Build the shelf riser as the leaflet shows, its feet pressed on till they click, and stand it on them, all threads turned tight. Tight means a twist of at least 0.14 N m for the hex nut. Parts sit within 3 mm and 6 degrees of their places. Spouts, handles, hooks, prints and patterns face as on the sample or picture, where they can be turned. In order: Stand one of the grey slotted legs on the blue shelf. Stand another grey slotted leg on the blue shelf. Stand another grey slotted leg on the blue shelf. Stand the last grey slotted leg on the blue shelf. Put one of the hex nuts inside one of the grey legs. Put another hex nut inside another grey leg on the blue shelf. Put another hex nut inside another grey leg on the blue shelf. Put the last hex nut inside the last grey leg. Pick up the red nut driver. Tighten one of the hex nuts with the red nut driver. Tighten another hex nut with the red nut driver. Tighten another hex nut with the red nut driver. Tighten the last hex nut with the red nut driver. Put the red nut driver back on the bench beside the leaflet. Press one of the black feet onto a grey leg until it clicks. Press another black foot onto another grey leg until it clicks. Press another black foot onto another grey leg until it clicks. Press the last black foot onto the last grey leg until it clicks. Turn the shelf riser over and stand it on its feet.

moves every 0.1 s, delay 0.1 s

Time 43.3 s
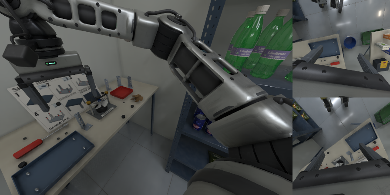C535 R440543306501600500418500442110e508504321 L394553255500600500419500442110e379523188 E464534

R484500496
R493500498
hold
hold
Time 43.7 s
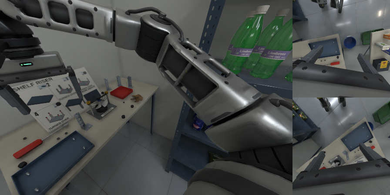C535 R435543305500600500418500442110e504504318 L394553255500600500419500442110e379523188 E464534

B500500499
B500500493
B500500480
B500500466
L501500502 B500500453
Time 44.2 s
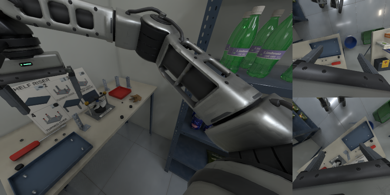C534 R435543305500600500418500442110e505504318 L394553255500600500419500442110e380523189 E465534

R501500501 B500500443
B500500435
B500500430
L500500500500501500500 B500500428
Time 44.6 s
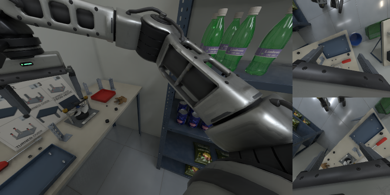C535 R436543305500600500418500442110e508504318 L395553255500600500419500442110e379523192 E464535

B500500430
R500500500 B500500434
B500500440
B500500450
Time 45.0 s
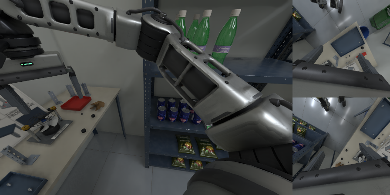C535 R435543305500600500418500442110e505504318 L394553255500600500418500443110e379523189 E464535

B500500462
L500500499 B500500475
R499500499 B500500488
L499500498500499500500 B504500500
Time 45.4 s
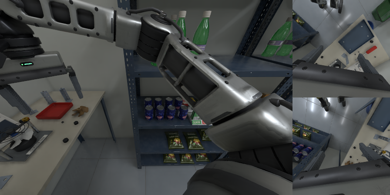C535 R435543305500600500418500442110e504504318 L395553255500600500418500442110e379523189 E464534

R499500499 B513500508
L499500501 B523500513
B533501517
B543501522
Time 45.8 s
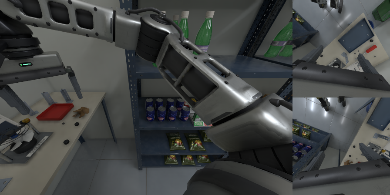C534 R435543305500600500418500442110e502504320 L394553255500600500419500442110e378523190 E464534

L499501500 B551501526
L499501500 B556501529
B561502532
R499500499 B564502534
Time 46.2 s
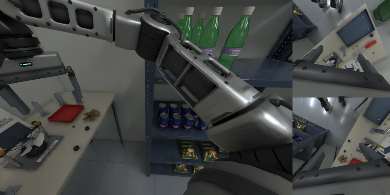C535 R435543305500600500418500442110e501504321 L394553254500600500419500442110e378523190 E464534

B565502534
B565502534
B563502533
B559502532
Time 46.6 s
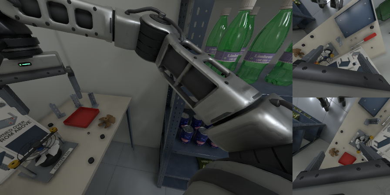C535 R435543305500600500418500442110e504504318 L394553254500600500419500442110e379523188 E464535

B554502529
B547501525
B539501520
R501499500 B530500516
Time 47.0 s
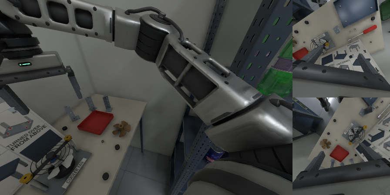C535 R435543305500600500418500442110e504504318 L395553254500600500419500442110e380523188 E465535

B521500511
B510500506
R502499499 B502500504
L501499499 B499500509
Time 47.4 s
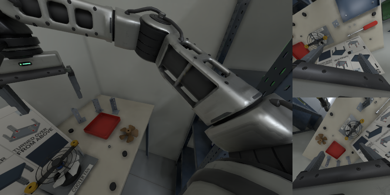C535 R435543305500600500418500442110e504504318 L395553254500600500419500442110e380523188 E465535

B500500518
B500500528
R498501500 B500500537
L500500498 B501500545
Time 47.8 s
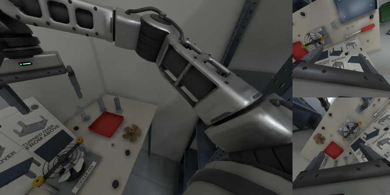C535 R435543305500600500418500442110e503504318 L394553254500600500419500442110e380523186 E464535

B501500552
B500500559
B500500565
B500500569
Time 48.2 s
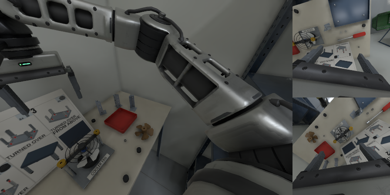C535 R435543305500600500418500442110e502504318 L394553254500600500419500442110e380523185 E464535

R499500499 B500500573
B500500576
L500500499 B500500579
B500500579
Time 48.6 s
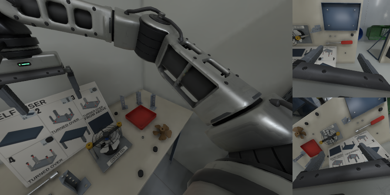C535 R435543305500600500418500442110e501504318 L394553254500600500419500442110e381523184 E464535

B500500579
B500500577
B500500574
B500500571
